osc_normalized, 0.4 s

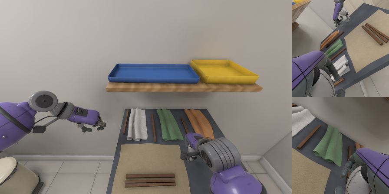R 444 -183 60, 3 1 -100, 99 -12 3, 12, tips 17 28 106, 17 67 108, 7 44 74, -10 40 66. L 504 227 127, 17 0 -99, -16 99 -3, 10, tips 18 -29 107, 18 -65 108, 6 -43 75, -10 -40 66. Base. Head 0 36. Camera 183 0 542, 81 0 -58, 0 -100 0

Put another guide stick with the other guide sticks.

[0.021, -0.052, -0.009, 0.020, -0.018, -0.423, 0.74, 0.000, 0.000, 0.000, 0.000, 0.000, 0.000, 0.000, 0.000, 0.000, 0.000, 0.000, 0.000, 0.000, 0.000, 0.000, 0.000, 0.000, 0.000, 0.79, 0.000, 0.000, 0.000, 0.000, 0.000, 0.000, 0.000, 0.000, 0.000, 0.000, 0.000, 0.000, 0.000, 0.000, 0.000, 0.000, 0.000]
